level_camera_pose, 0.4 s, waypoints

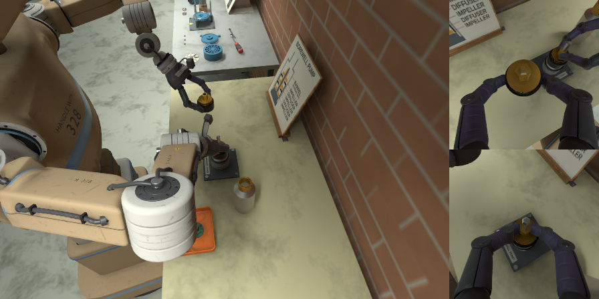R -42 634 516, 30 71 63, 90 0 -43, 9, tips 0 -11 145, 0 14 146. L -85 570 638, 62 75 -23, -34 0 -94, 46, tips 0 31 145, 0 -32 146. Base. Camera 1443, -3 79 61, 100 3 0
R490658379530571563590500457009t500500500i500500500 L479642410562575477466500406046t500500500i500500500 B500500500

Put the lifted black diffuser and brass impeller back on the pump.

R490660379531571563590500457000t500509496i500486493 L479642409563575477466500406032t500465485i500549475
